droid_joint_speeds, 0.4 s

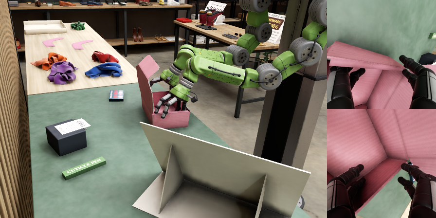R joints 1 -22 57 67 141 88 -166, 561 -259 61, 47 -23 -85, 64 -57 51, 85, tips 18 -48 147, 18 53 146, -18 48 146, -18 -48 147. L joints -32 16 19 67 135 91 19, 612 -51 55, 53 3 -85, 83 22 52, 76, tips 18 48 147, 18 -44 147, -18 -48 146, -18 60 144. Torso joints 731. Base. Camera 1178 936 637, -43 -79 -43, -88 47 4

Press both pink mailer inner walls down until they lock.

[0.00, 0.00, 0.00, 0.00, 0.00, 0.00, 0.00, 0.45, 0.000, 0.000, 0.000, 0.000, 0.000, 0.000, 0.000, 0.000, 0.000, 0.000, 0.000, 0.000, 0.00, 0.02, 0.00, -0.02, 0.00, 0.01, -0.01, 0.37, 0.000, 0.000, 0.000, 0.000, -0.008, 0.000, 0.000, 0.000, 0.000, 0.000, -0.022, 0.000, 0.000, 0.000, 0.000, 0.000]
